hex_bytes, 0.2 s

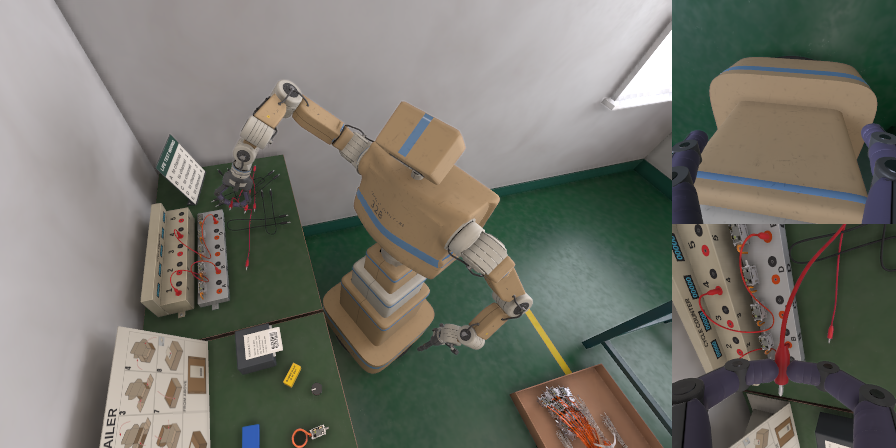R -345 828 704, -38 91 -15, 92 39 2, 5, tips 0 -12 130, 0 10 130. L 452 1388 436, -4 96 26, -74 15 -66, 126, tips 0 75 146, 0 -74 147. Base. Camera 1890, 2 80 61, 100 -2 0

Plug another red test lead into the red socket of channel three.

8087415F38CB7F46B8FFF800800800800800800800800800800800800000800800800800800800800800800
